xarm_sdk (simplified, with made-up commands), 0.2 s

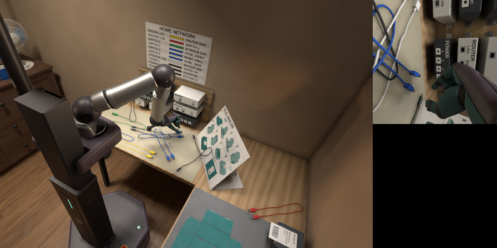R 518 -216 86, 31 -61 -73, 89 45 0, 13, tips 15 27 124, 16 67 126, 6 44 74, -10 41 66, -22 40 59. Base. Camera -411 -650 997, 71 29 -64, 45 -89 9
arm.set_servo_cartesian([518.5, -215.7, 85.5, -180.0, 43.3, 116.7])
arm.set_gripper_position(112)
arm.move_thumb(15.4, 27.4, 124.4)
arm.move_index(15.6, 66.6, 125.7)
arm.move_middle(6.4, 43.5, 74.0)
arm.move_ring(-9.7, 40.7, 65.8)
arm.move_little(-21.7, 39.6, 59.0)
base.move(0.0, 0.0, 0.0)

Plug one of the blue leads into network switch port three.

arm.set_servo_cartesian([536.4, -205.3, 85.2, -180.1, 47.3, 128.7])
arm.move_thumb(15.3, 27.7, 124.8)
arm.move_index(15.5, 66.5, 125.7)
arm.move_middle(6.3, 43.5, 74.1)
arm.move_little(-21.6, 39.6, 59.1)
base.move(-0.1, -0.2, 0.0)
